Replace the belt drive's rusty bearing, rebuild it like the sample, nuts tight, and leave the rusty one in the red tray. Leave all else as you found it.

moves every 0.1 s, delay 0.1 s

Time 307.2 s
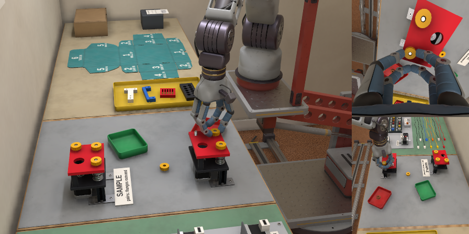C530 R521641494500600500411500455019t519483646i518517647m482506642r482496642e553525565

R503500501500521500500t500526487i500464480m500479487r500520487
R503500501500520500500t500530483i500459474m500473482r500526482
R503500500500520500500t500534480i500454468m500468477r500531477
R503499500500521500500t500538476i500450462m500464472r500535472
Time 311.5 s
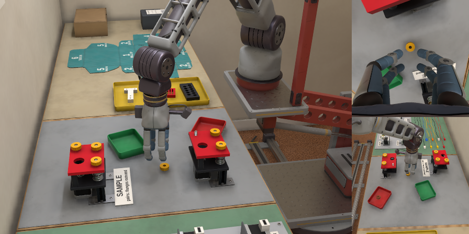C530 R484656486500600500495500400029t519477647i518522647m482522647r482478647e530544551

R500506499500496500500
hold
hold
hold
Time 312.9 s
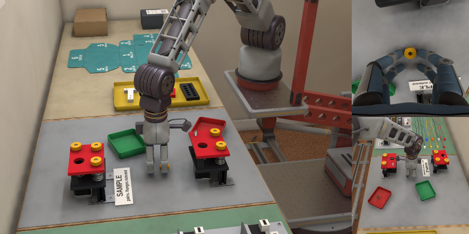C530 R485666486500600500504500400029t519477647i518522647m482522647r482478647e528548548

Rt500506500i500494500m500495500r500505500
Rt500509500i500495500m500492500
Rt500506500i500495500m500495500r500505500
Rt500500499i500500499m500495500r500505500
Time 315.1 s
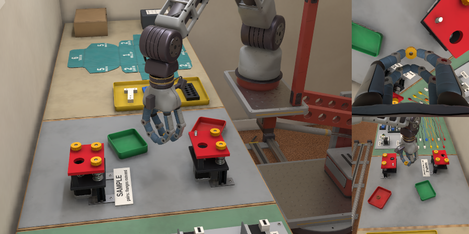C530 R489639482500600500584500446019t519484647i518520647m482506643r482494643e536539554

R533482503500451500500
R538491505500453500500
R539500506500459499500
R534506507500468499500
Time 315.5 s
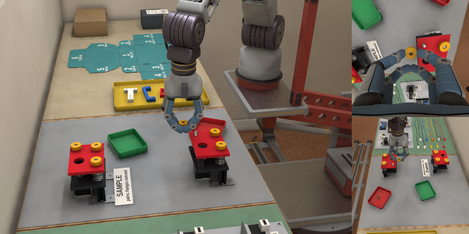C530 R504633484500600500599500513019t519484647i518520647m482506643r482494643e544532559

R522508505500480500500
R510509503500490500500
R502506501500496500500
hold
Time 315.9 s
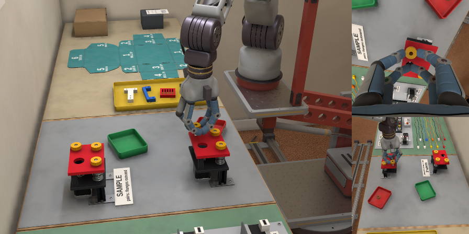C530 R512637486500600500592500538019t519484647i518520647m482506643r482494643e549529560

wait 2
R500501500
R500502500
R500503500
hold
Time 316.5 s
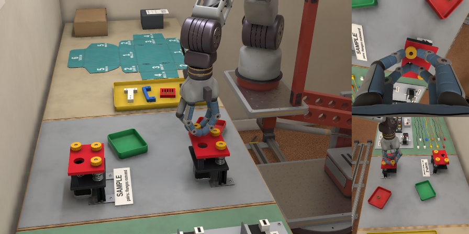C530 R512637486500600500592500538019t519484647i518520647m482506643r482494643e548529560

R500502500
R500502500
R500503500
R500502500
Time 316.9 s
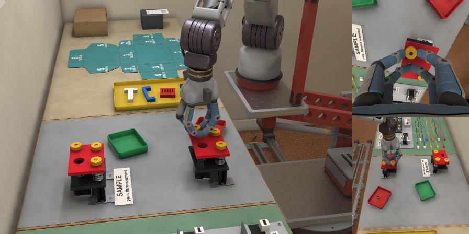C530 R512638485500600500592500538019t519484647i518520647m482506643r482494643e548529560

R500503500
R500503500
hold
hold
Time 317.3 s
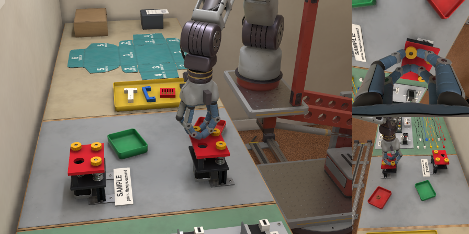C530 R512639485500600500592500538019t519484647i518520647m482506643r482494643e548530559

hold
R498501500500512500500
R496501499501526500500
R494501499501538500500
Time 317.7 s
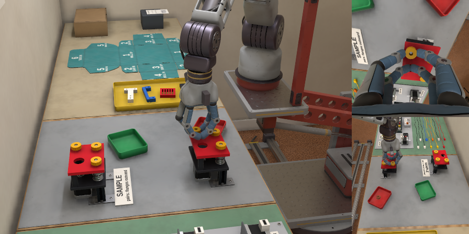C530 R511640485500600500596500527019t518484647i518520647m482506643r482494643e548530559

R492500501500545500500
R492500502500549500500
R493500503500549501500
R494500504500549501500
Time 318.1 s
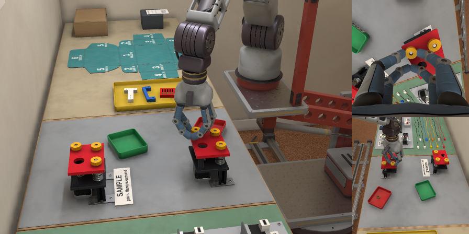C530 R508640486500600500593500462019t518484647i518520647m482506643r482494643e546531558

R494500506500549501500
R495500507500549500500
R497500507500548500500t500511496i500482493m500493497r500507497
R498500506500542500500t500504499i500494498m500497499r500502499
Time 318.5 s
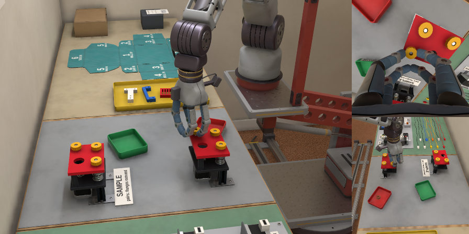C530 R506640488500600500545500411019t518484647i518520647m482506643r482494643e545530560

R499500505501533500500t500499500i500501500m500501500r500499500
R500500503501519500500
R500500501500507500500m500501500
Rt500500499i500501500m500501500r500499500
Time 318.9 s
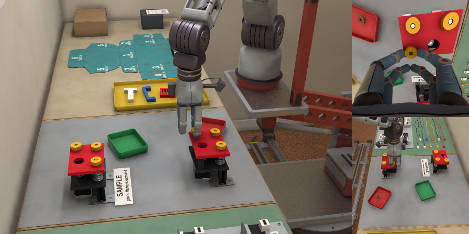C530 R506640490500600500507500400023t518482647i518522648m482507643r482492643e545530561

Rt500497500i500503500m500503500r500497500
Rt500494499i500506499m500510501r500490501
Ri500504499m500512502r500489502
Rt500498499i500501499m500511502r500490502
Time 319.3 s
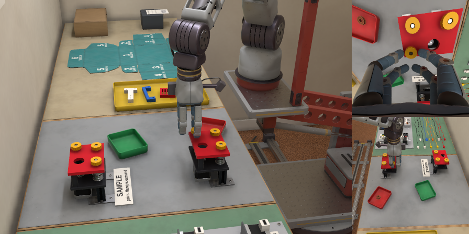C530 R506640490500600500506500400031t518478647i518525647m482512644r482487644e545530561

R501500500500496500500i500498500m500507502r500493502
R503500498500484500500t500501500i500497500
R506500498500471500500i500497500m500502501r500497501
R510500500500459500500
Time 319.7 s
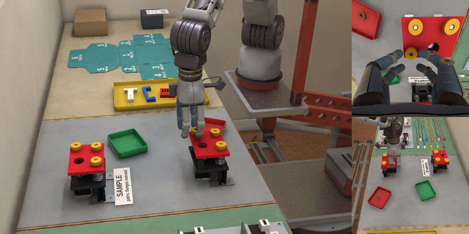C530 R507640489500600500522500402031t518477646i518524647m482521646r482479646e545530561

R511500502500452500500t500501500i500498500m500499500r500502500
R508500502500449500500t500504500i500495500m500496500r500504500
R503501501500448499500i500495500
R501500500500448499500t500504500i500495500m500496500r500504500
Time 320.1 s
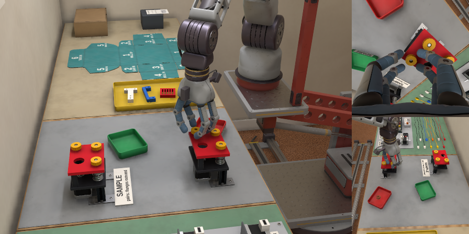C530 R510640490500600500580500440025t518480646i518521647m482520646r482480646e548528562

R500500500500448499500t500504500i500495500m500496500r500504500
R500500500499448500500t500502500i500499500m500499500r500501500
R500501499499448500500t500504499i500492498m500493498r500507498
R500500499500448500500t500501500i500498500m500499500r500501500
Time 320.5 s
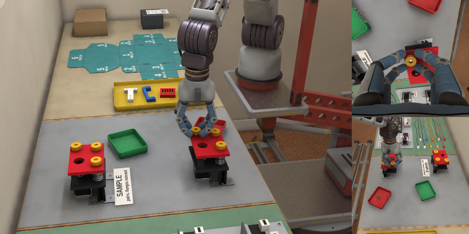C530 R510640490500600500599500511016t518484646i518516647m482516646r482484646e548528562

R500500499500451499500t500504500i500497500m500497500r500503500
R500500500500458499500t500503501i500497501m500498501r500502501
R500500500500468500500t500503501m500497501r500503501
R501500500500483500500t500504500i500495500m500496500r500504500
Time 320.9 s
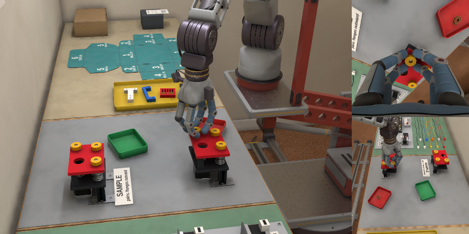C530 R510640490500600500571500570008t518488646i518512647m482513646r482487646e547529561

R500500500500494500500t500505500i500495500m500495500r500505500
R500500500t500505500i500495500m500495500r500505500
Rt500505500i500495500m500495500r500505500
R500500500500505500500t500501499i500497498m500498499r500502499
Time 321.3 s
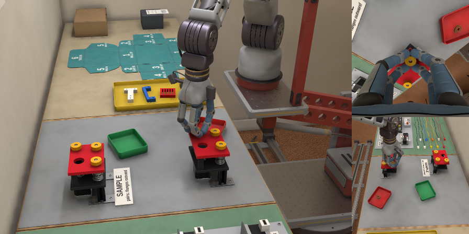C530 R510640490500600500564500577000t518492647i518508647m482509647r482491647e548529561

R500500500500519500500t500508496i500487494m500488495r500512495
R500500500500534500500t500515492i500478488m500479489r500521489
R500500500500548501500t500513494i500481491m500482491r500518491
R500500500500556501500
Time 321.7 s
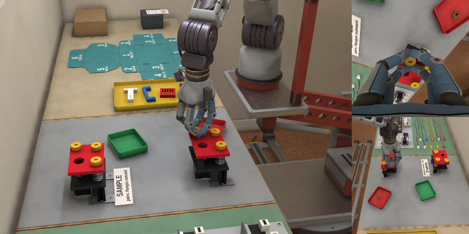C530 R510640490500600500586500551000t518494646i518505646m482506646r482495646e547529561

R500499500500560500500i500482491
R500499500500561500500t500514493i500479489m500480489r500519490
R500500500501561500500t500516492i500477487m500478488r500521488
R500500500501560501500t500517491i500476486m500476487r500522487
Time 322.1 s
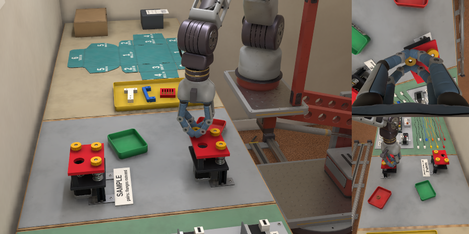C530 R510640490500600500594500466000t519494646i518504646m482506646r482495646e548528562

R500500500500560501500
R500499500500560501500
R500500500500561500500
R500500500500561500500
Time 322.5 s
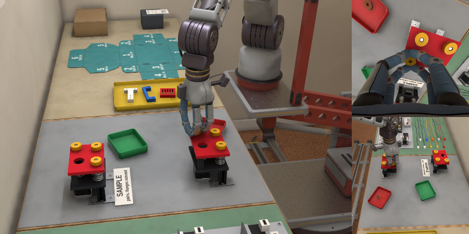C530 R510640490500600500534500406000t519494646i518504646m482506646r482495646e548528561

R500500500500560500500
R500500500500560501500
R500500500500561501500
R500500500500561500500
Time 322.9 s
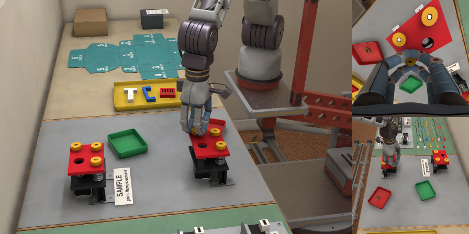C530 R510640490500600500449500414000t519494646i518504646m482505646r482495646e548529561

R500500500500560500500
R500500500501560500500
R500499500501561501500
R500500500500561501500
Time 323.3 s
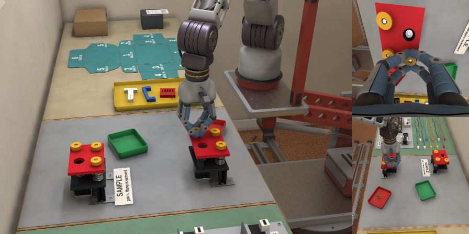C530 R510640490501600500401501485000t519494646i518504646m482505646r482495646e547529561

R500500500500560501500
R500500500500560500500
R500500500500560501500
R500499500500561501500
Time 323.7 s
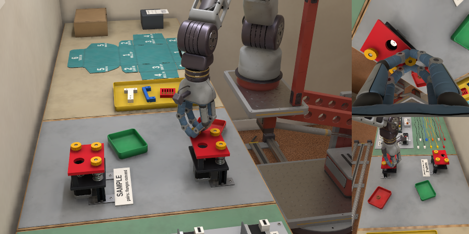C530 R510640490500600500419500558000t519494646i518504646m482505646r482495646e547529561

R500500500500561500500
R500500500500558500500t500516492i500477487m500478487r500521488
R500500500501549500500t500509495i500487492m500487492r500512493
R500500500501537500500t500498499i500501498m500501498r500499499
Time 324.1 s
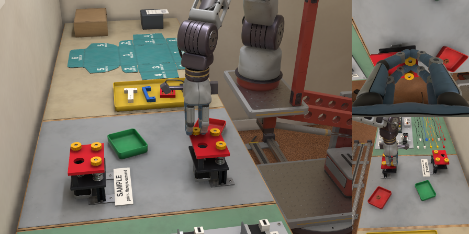C530 R510640490500600500502500600000t519494646i518504646m482506646r482495646e547528562

R500500500500520500500t500492501i500510501m500508501r500491501
Rt500492501i500510501m500508501r500491501
Rr500491501
hold
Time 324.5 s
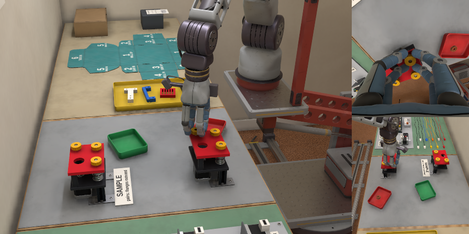C530 R510640490500600500527500596010t519487647i518512646m482512646r482488646e547528561

R500500500500496500500r500498500
R500500500500482500500
R500500500500466500500
R500500500500452500500
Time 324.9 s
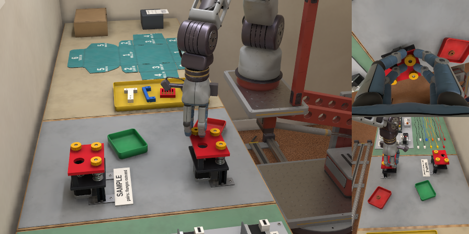C530 R510640490500600500516500599013t519486647i518515647m482514647r482485646e547529561

R500500500500444500500
R500500500500440499500
R500500500500440499500
R500500500499440499500
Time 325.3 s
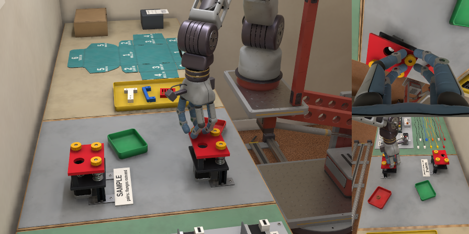C530 R510640490500600500434500575013t519485647i518515647m482514647r482485646e548529561

R500500500499439500500
R500500500500439500500
R500500500500440499500
R500500500500440499500
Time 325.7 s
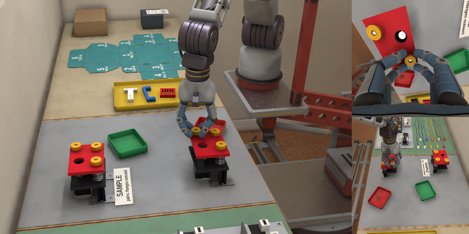C530 R510640490500600500400500496014t519485647i518515647m482514647r482485646e548528561

R500500500500440499500
R500500500500440500500
R500500500499440499500
R500500500499439499500
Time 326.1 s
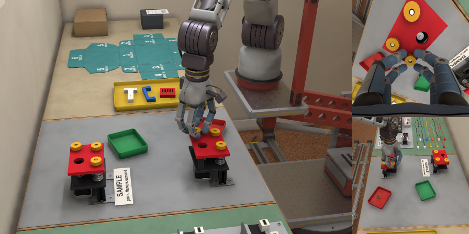C530 R510640490500600500439500421014t519485647i518515647m482514647r482485646e548529561

R500500500500439500500
R500500500500440500500
R500500500500440499500
R499500500500440499500
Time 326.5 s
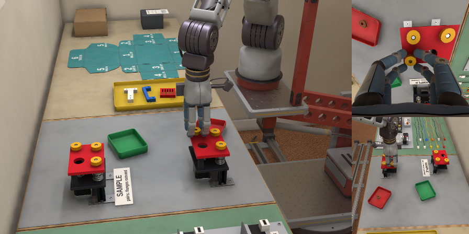C530 R510640490500600500523500403014t519485647i518515647m482514647r482485646e548528561

R500500499500439500500
R500500500500439500500
R500500500500440499500
R500500500500440499500
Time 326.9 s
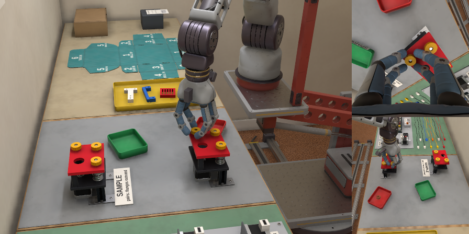C530 R510640490500600500590500457014t519485647i518515647m482514647r482485646e548529561

R500500500500440499500
R501500500499440500500
R500500500499442500500t500503500i500497500m500498500r500502500
R500500500500450500500t500506500i500495500m500495500r500504500
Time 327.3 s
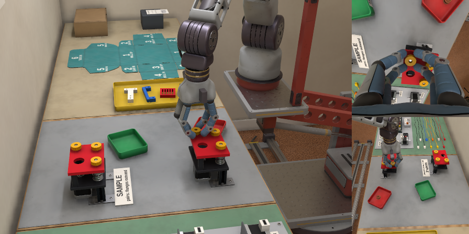C530 R510640490500600500591500541013t519486647i518515647m482514647r482485646e548529561

R500500500500463500500i500495500
R500500500500480500500t500506500i500495500m500495500r500504500
Rt500506500i500494500m500495500r500504500
Rm500495500r500504500
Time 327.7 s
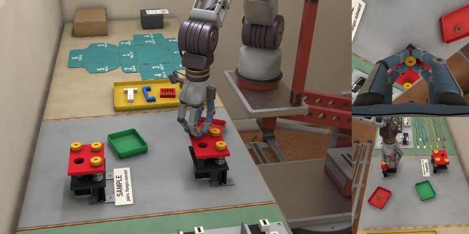C530 R510640490500600500564500577001t519492647i518509647m482510647r482489646e548528561

Ri500495500m500495500r500504501
R500500500500505500500r500505500
R500500500500518500500t500503498i500495498m500496498r500502499
R500500500500534500500t500507496i500490495m500490495r500507496
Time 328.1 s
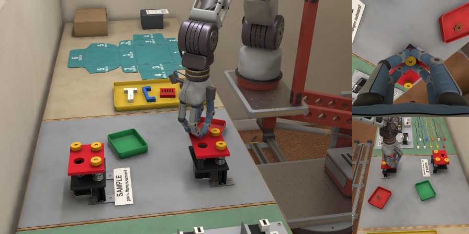C530 R510640490500600500568500573000t519494648i518507648m482507648r482493647e548528561

R500500500500548500500t500510495i500486493m500486493r500511494
R500500500500556500500t500514493i500480490m500481490r500517491
R500500500500560500500i500480489m500481490r500517491
R500500500501561501500t499516492i500478488m500479489r500519490
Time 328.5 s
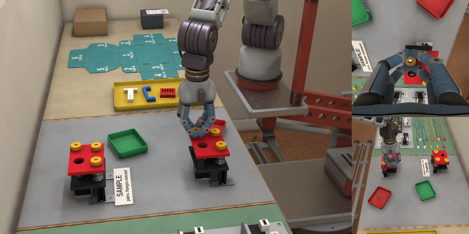C530 R510640490500600500599500510000t519495647i518506647m482505646r482494646e548529561

R500500500501561501500t499517491i500476486m500477487r500521488
R500500500500560501500t500518490i500474485m500476486r500523487
R500499500500560500500t500518490
R500499500500560500500
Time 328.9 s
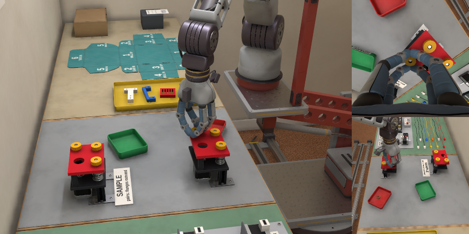C530 R510640490500600500571500430000t519495647i518505647m482505646r482494646e548529561

R500500500500561501500
R500500500500561501500
R500500500500560500500
R500499500500560500500
